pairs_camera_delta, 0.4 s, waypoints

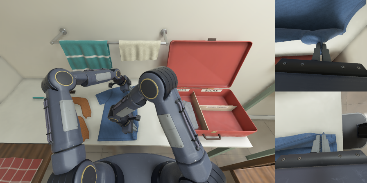R -17 237 728, 41 57 71, 0 78 -63, 4. L -50 -15 878, 43 40 81, -9 -87 48, 4. Base. Head 0 50. Camera 776, 0 -64 -77

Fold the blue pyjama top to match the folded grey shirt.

R: position x=-26 y=+15 z=+11 rotation rx=-0.1 ry=+5.8 rz=-4.8 grip=+2 | L: position x=-54 y=+22 z=+27 rotation rx=-4.3 ry=+4.0 rz=-0.1 grip=-4 | base forward=+0 left=+0 turn_left=+0.0 | head pan=-0.1 tilt=-0.1
